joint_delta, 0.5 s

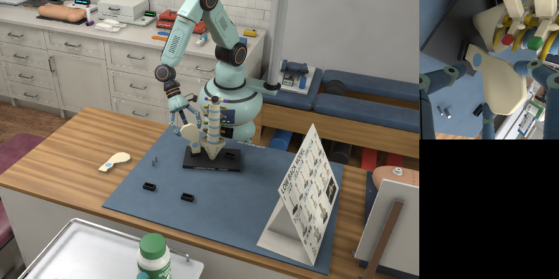R joints 20 27 118 68 46 -107, 488 -7 150, 35 57 -74, 74 32 59, 75, tips 0 -43 145, 41 22 145, -42 22 145. Torso joints 321. Base. Camera 1744 541 1054, -77 -28 -57, -36 93 3

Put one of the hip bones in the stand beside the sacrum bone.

R500502500503499496486t500500500i455496484m546495484 B500500500
